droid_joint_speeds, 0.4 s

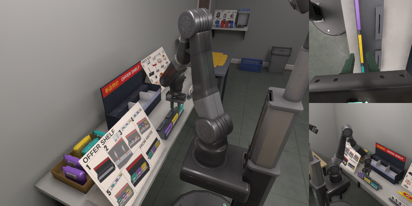R joints 32 29 113 0 39 -122, 320 -239 103, 0 0 -100, 100 -1 0, 30. Torso joints 508. Base. Camera 4 684 784, 37 -75 -54, -91 -42 -4

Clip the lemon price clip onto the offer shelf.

[-0.01, 0.19, 0.04, -0.03, -0.24, 0.03, 0.73, 0.000, 0.000, 0.000, 0.000]
